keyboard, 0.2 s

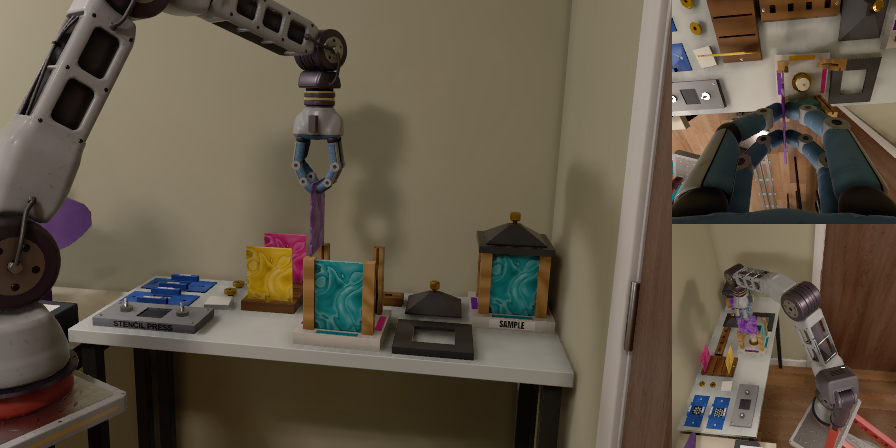R -32 176 1206, -1 100 -1, 97 0 -22, 0, tips 18 -6 145, 18 6 145, -18 6 146, -18 -6 146. Base. Camera 470, 0 20 98, 100 -1 0

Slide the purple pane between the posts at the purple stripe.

> f5
